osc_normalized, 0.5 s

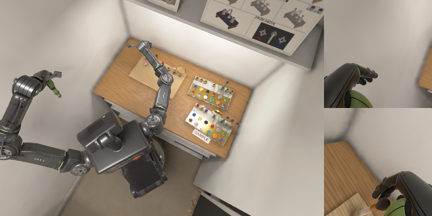R 666 -449 115, 0 0 -100, 82 -58 0, 35, tips 15 22 124, 24 72 125, 6 72 125, -10 40 66, -21 39 60. L 401 129 535, 0 0 -100, -100 0 0, 96, tips 15 12 123, 21 -106 124, 4 -106 125, -13 -107 122, -28 -104 102. Base. Camera -180 -152 1304, 28 -15 -95, -48 -88 0

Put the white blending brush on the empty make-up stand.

[0.000, 0.000, 0.000, 0.000, 0.000, 0.000, 0.56, 0.000, 0.043, 0.000, 0.001, -0.062, 0.000, 0.000, -0.057, 0.001, 0.000, 0.000, 0.000, 0.000, 0.000, 0.000, -0.001, 0.002, 0.000, 0.000, 0.000, 0.000, -1.00, 0.000, 0.000, 0.000, 0.000, 0.000, 0.000, 0.000, 0.000, 0.000, 0.000, 0.000, 0.000, 0.000, 0.000, 0.000, 0.000, 0.000, 0.000]
